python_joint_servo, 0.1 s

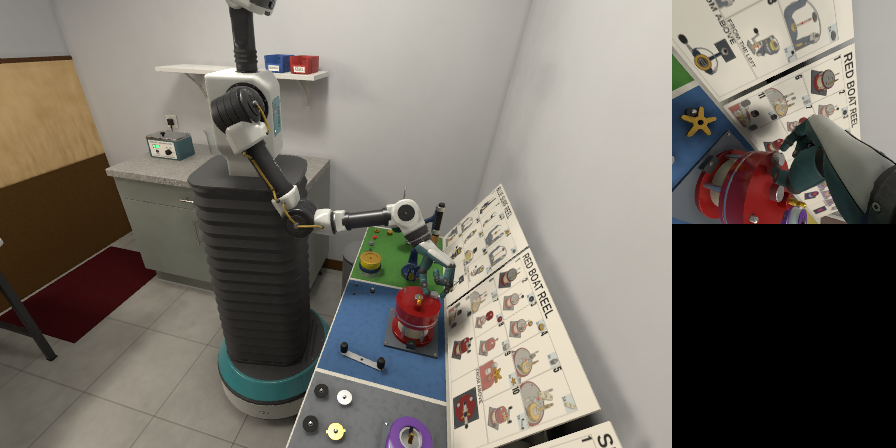R joints 24 3 78 -28 -68 1, 558 -361 136, -8 -49 -87, 99 -16 0, 15, tips 15 26 124, 15 68 125, 6 43 74, -10 40 66, -22 39 60. Torso joints 425. Base. Camera 334 -1015 712, -6 86 -51, 100 8 2
arm.servo_j([0.423, 0.061, 1.365, -0.494, -1.182, 0.021])
arm.gripper.move(0.015)
arm.move_thumb(0.015, 0.026, 0.124)
arm.move_index(0.015, 0.068, 0.125)
arm.move_middle(0.006, 0.043, 0.074)
arm.move_ring(-0.010, 0.040, 0.066)
arm.move_little(-0.022, 0.039, 0.060)
torso.move(0.425)
base.move(0.000, 0.000, 0.000)

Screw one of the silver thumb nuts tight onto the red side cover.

arm.servo_j([0.419, 0.062, 1.367, -0.493, -1.182, 0.023])
arm.gripper.move(0.014)
arm.move_thumb(0.014, 0.026, 0.124)
arm.move_index(0.016, 0.067, 0.125)
arm.move_little(-0.021, 0.039, 0.060)
